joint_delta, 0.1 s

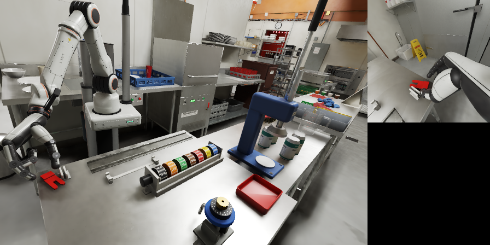R joints 42 15 128 121 28 -93, 599 -296 32, 62 34 -71, 47 -88 -1, 25, tips 21 34 177, 22 99 178, 9 62 105, -14 57 94, -31 55 85. Torso joints 487. Camera 1182 -205 448, -74 54 -41, 54 83 13

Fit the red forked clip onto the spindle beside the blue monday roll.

R502517499511515474501t500500500i499500500m500500500r500500500l500500500
